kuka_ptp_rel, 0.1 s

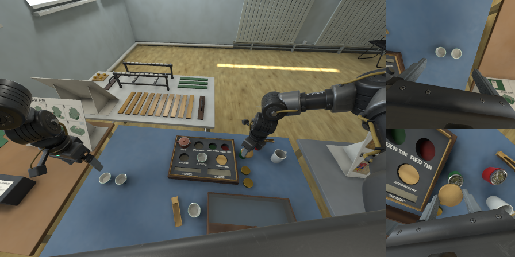R joints 94 44 -121 111 -62 -7 -56, 458 -322 92, 0 0 -100, 50 -86 0, 56. L joints 121 53 -131 131 -67 4 144, 399 359 223, 0 0 -100, 31 95 0, 110. Torso joints 801. Base. Camera 127 -9 693, 65 -7 -76, -11 -99 0

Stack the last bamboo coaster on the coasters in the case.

R: PTP_REL {A1 -0.42, A2 -3.26, A3 0.70, A4 0.09, A5 -0.39, A6 -0.15, A7 3.42}
R: GRIP(52.3)
L: PTP_REL {A1 0.06, A2 -0.01, A3 0.02, A4 -0.01, A5 -0.03, A6 0.08, A7 0.01}
